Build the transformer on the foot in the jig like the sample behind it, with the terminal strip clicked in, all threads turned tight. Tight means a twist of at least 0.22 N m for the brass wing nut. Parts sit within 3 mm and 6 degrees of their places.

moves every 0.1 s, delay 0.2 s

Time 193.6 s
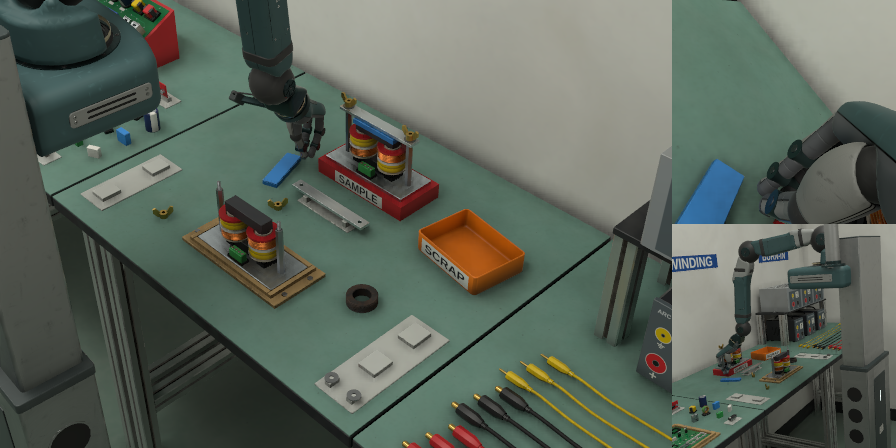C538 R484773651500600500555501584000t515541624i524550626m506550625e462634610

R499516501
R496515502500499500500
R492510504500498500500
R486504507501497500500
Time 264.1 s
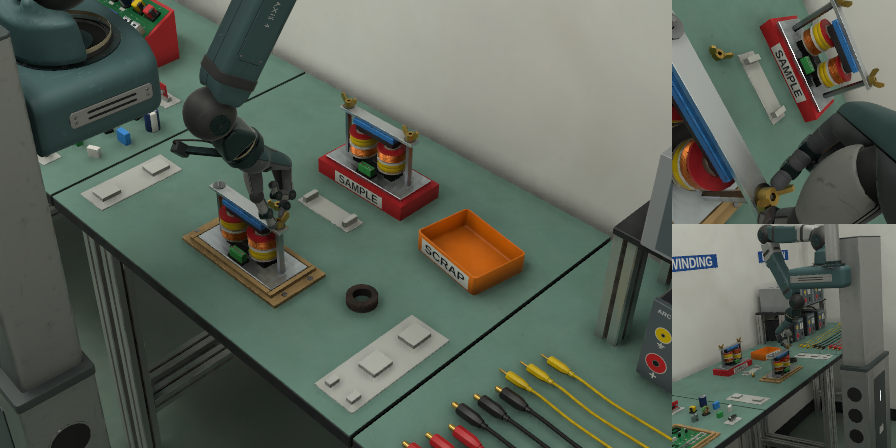C538 R476750573511596475563513577006t512531623i516561624m507544563e489616581

R501500498511520502500
R500500497512520502500
R500500497512520502500
R500500497512520502500
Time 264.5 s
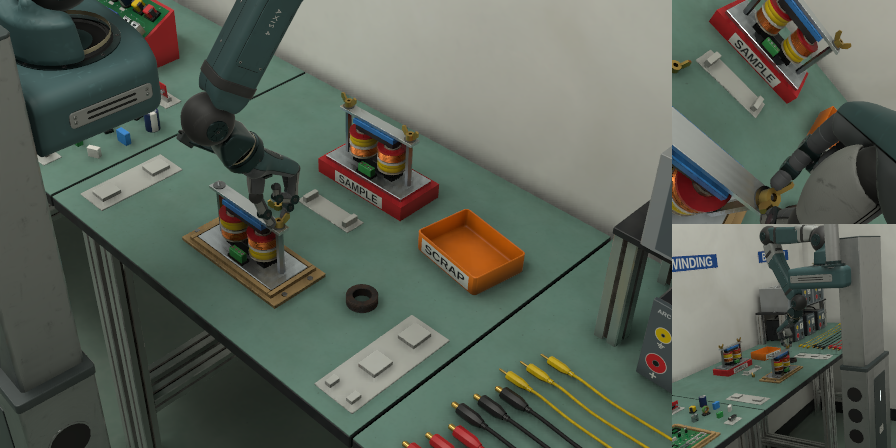C538 R476750573501599490582505557005t510532623i516561624m507544563e491618578

R501500497512520502500
R501500497512520503500
R501500497512520504500
R501500496512520504500
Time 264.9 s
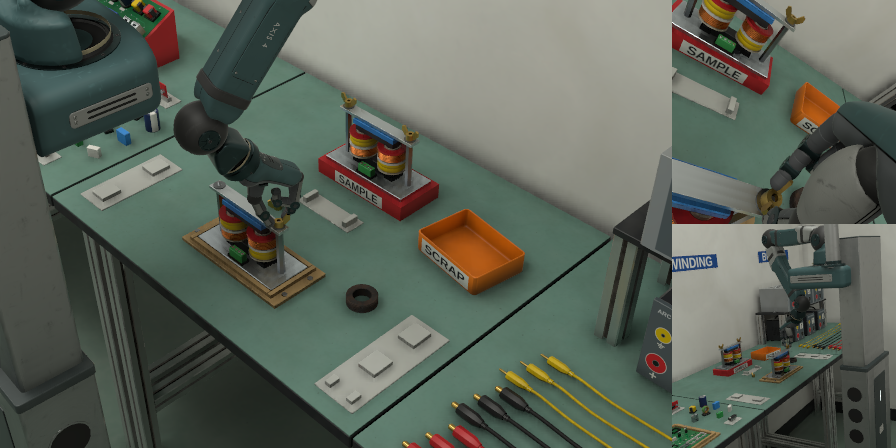C538 R476750573496600508595501532004t509533622i517561624m507544563e493622575

R500500496513520503500
R500500496514520501500t507503500i500497499m500500501
R500501495515520500500t507502501i499498500m500500502
R499501495516520500500m500500503
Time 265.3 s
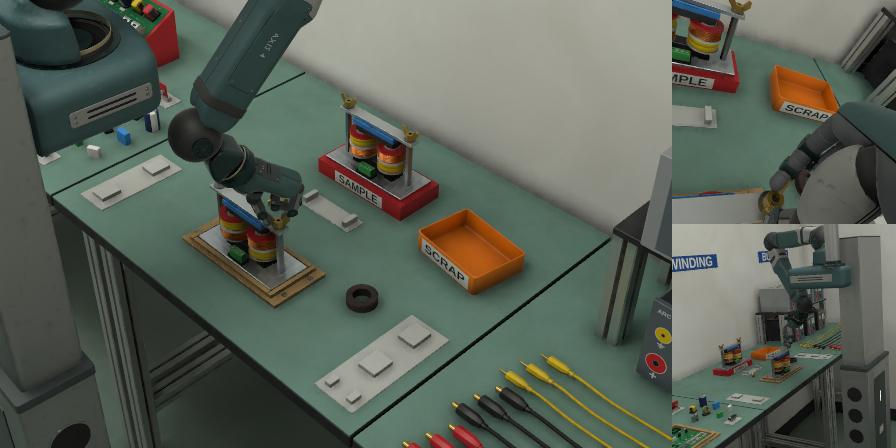C538 R476750573497596528600502505004t508533622i517560624m507544563e494626573

R499501495514517500500t507504500i499497499m500500503
Rt507506499i500494498
R499501497502503500500t507507499i500493498
Rt507508499i500492498m500500499
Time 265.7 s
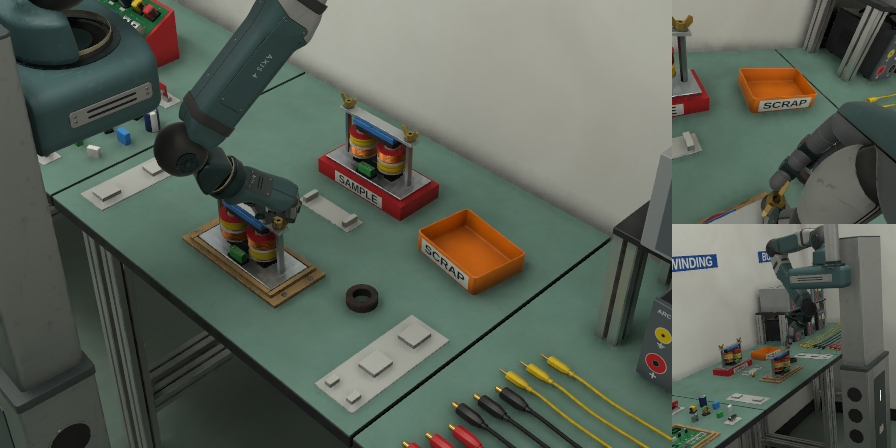C538 R476750572504590544599503484005t508533623i517560624m507544566e495633571

Rt507509498i500491497
Rt507504500i499496499
hold
R500501497499499500500t507503500i499497499m500500501
R500501498496496500500t507499501i499501500m500499503
R500500498493493500500t507493501i499507500m500498505
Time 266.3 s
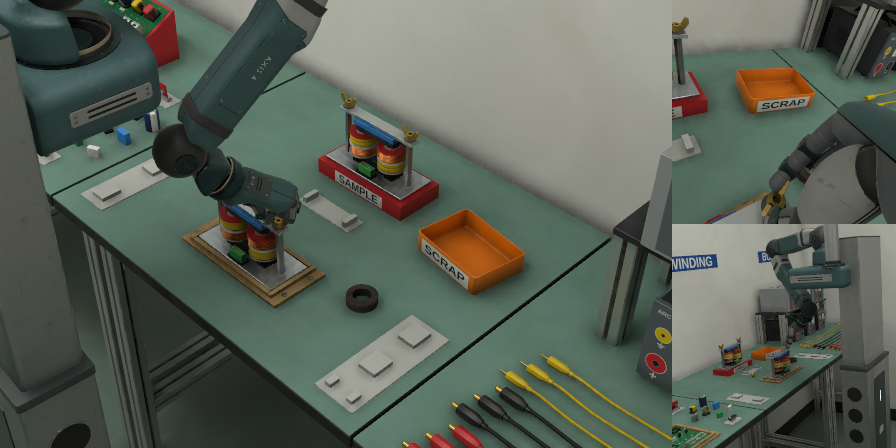C538 R476750572504590544599503484005t508533623i517561625m507544565e495633571

R500500498490489500500t506491501i498509501m500498505
R501500499488487501500t506490501i498510501m500498504
R501499500488486501500t505492501i498509501m499501504
R501498500490487500500t501497500i498506500m500501502
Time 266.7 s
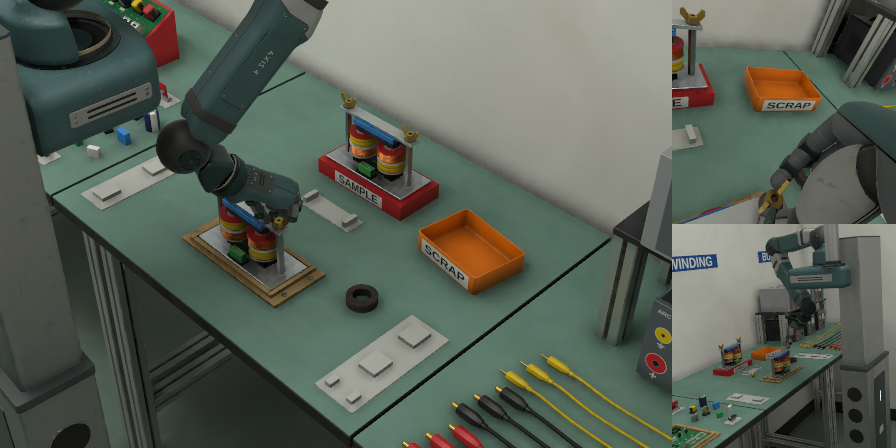C538 R476750572500594534600502496013t513526624i516566625m507542571e495628571

R500495501493491499500t499500500i499502500m500501501
R500491501496494499500i500498500m500501501
R500486500t499501500
R500481500t500501500
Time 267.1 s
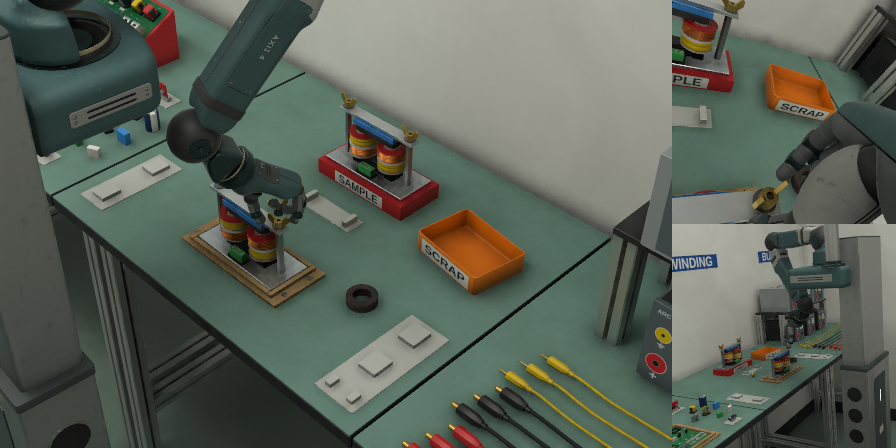C538 R476749572496598521599502512021t515522624i514573626m507543573e494622572

R500479500
R500481503500499500500
R500486508499496500500
R500490516499492500500
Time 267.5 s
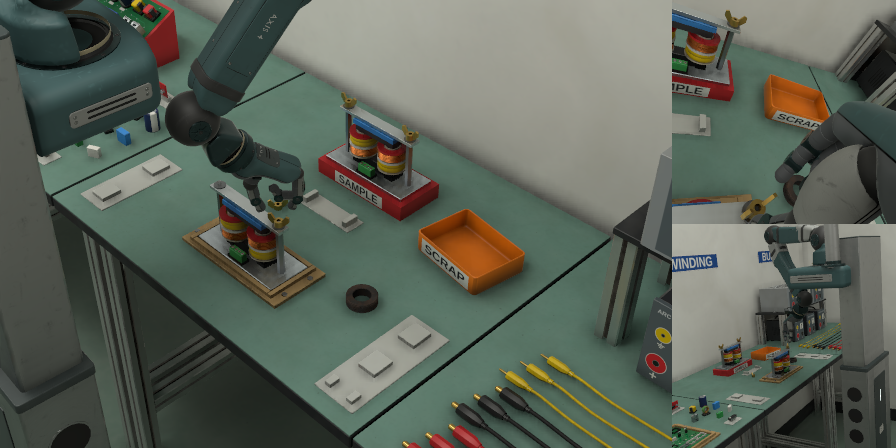C538 R476741572496598520599501513019t515523624i515571626m506543574e493613572

R499494525498488499500
R499497530497485498500
R499499532496483498500
R498501532496482497500
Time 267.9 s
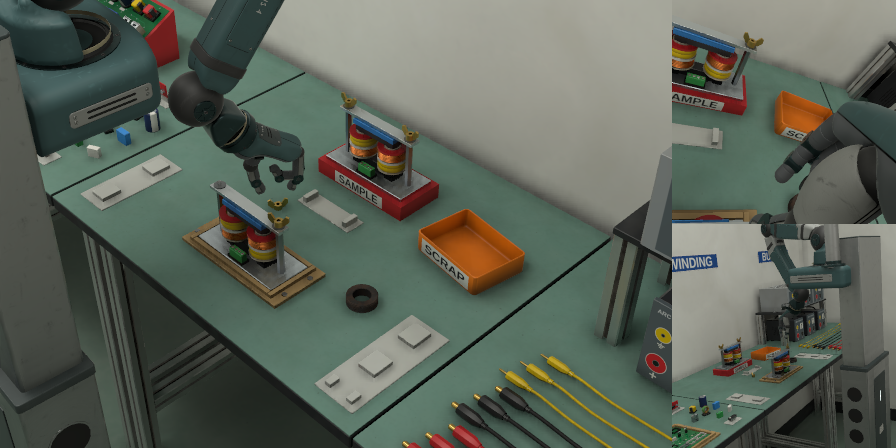C538 R476737579494598517596501527019t515523624i515571626m506543574e487607580

R498502531496482496500
R497503531496483496500
R498504532496483496500
R498506530496484496500
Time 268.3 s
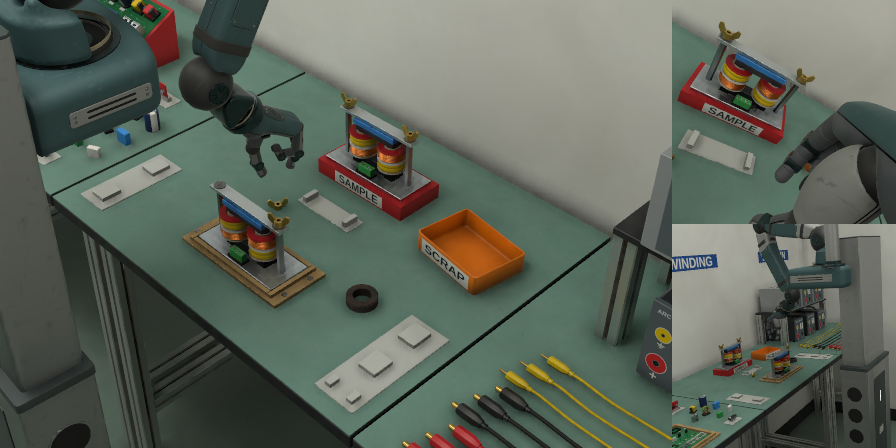C538 R475738592496599509586499551019t515523624i515571626m506543574e479604590

R498508525497487497500
R498514521498490497500
R498523519498491498500
R498532519498491498500
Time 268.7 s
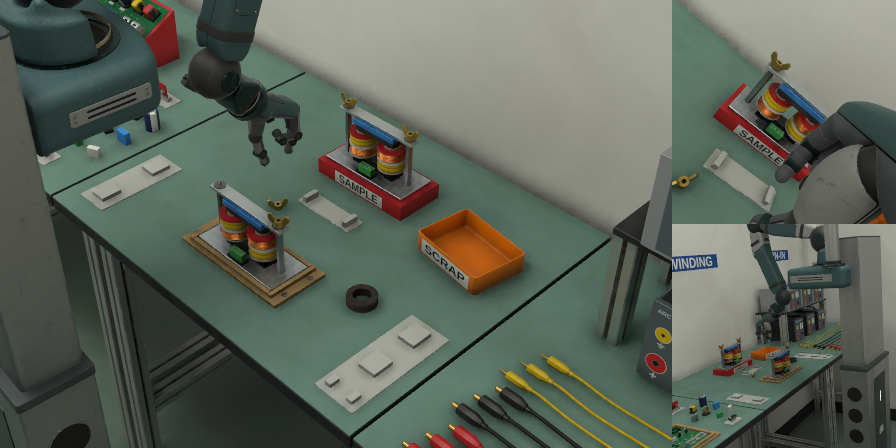C538 R475741603500600504573498568019t515523624i515571626m506543574e474605597

R498538521498491498500
R498539521499492498500
R498537520499493498500
R498533518499494498500
